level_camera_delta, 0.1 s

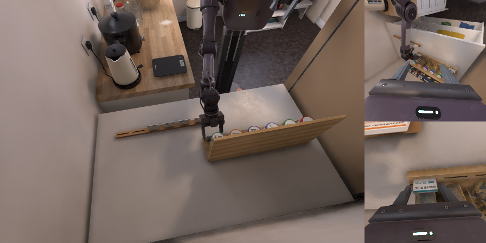R 118 808 373, 9 85 -52, 98 0 17, 75. L 411 450 807, -47 76 -45, 84 54 5, 80. Base. Camera 862, -4 87 50, 100 4 0

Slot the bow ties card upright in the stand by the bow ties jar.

R500500500500500500500 L500500500 B500500500
